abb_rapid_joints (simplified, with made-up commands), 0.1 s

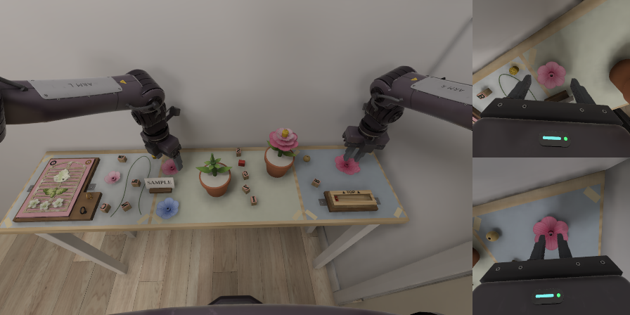R joints 95 42 -124 60 -65 18 118, 580 -400 47, 0 0 -100, -14 -99 0, 24. L joints 98 26 -125 72 -61 16 104, 579 210 48, 0 -1 -100, -56 -83 0, 81. Torso joints 728. Base. Camera 133 -3 631, 61 -1 -79, -2 -100 0
T_ROB_R: MoveAbsJ [95.0,42.3,-123.6,59.6,-64.7,18.1,118.2], v10, fine, tool0;
T_ROB_R: g_MoveTo 23.6;
T_ROB_L: MoveAbsJ [98.2,26.5,-125.4,72.0,-61.0,16.3,103.9], v10, fine, tool0;
T_ROB_L: g_MoveTo 80.8;
Set_torso [727.6];
Set_base [0.0,0.0,0.0];

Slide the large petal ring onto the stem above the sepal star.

T_ROB_R: MoveAbsJ [93.9,42.4,-123.3,59.9,-63.8,17.4,118.6], v60, fine, tool0;
Set_base [0.1,0.0,0.0];
